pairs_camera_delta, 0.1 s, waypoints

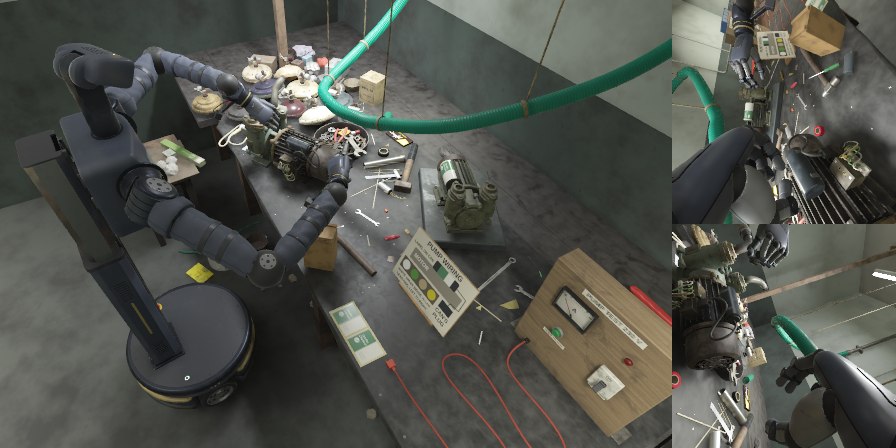R 32 -175 1426, 43 0 90, -33 -93 16, 40, tips 15 20 125, 24 74 125, 6 74 126, -10 41 66, -21 39 59. L -230 -350 1561, 35 29 89, -75 -49 45, 4, tips 18 -34 107, 18 -61 108, 7 -44 74, -10 -40 66, -22 -39 60. Base. Camera 1932, 0 -68 -73

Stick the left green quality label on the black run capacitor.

R: position x=+0 y=+2 z=-4 rotation rx=+0.1 ry=+0.0 rz=+0.3 grip=+1 thumb thumb_x=+0 thumb_y=+0 thumb_z=+0 index index_x=+0 index_y=+0 index_z=+0 middle middle_x=+0 middle_y=+0 middle_z=+0 ring ring_x=+0 ring_y=+0 ring_z=+0 little little_x=+0 little_y=+0 little_z=+0 | L: position x=+0 y=-2 z=-1 rotation rx=-1.2 ry=-0.3 rz=+1.1 thumb thumb_x=+0 thumb_y=+1 thumb_z=+0 index index_x=+0 index_y=-1 index_z=+0 middle middle_x=+0 middle_y=+0 middle_z=+0 ring ring_x=+0 ring_y=+0 ring_z=+0 little little_x=+0 little_y=+0 little_z=+0 | base forward=+0 left=+0 turn_left=-0.1
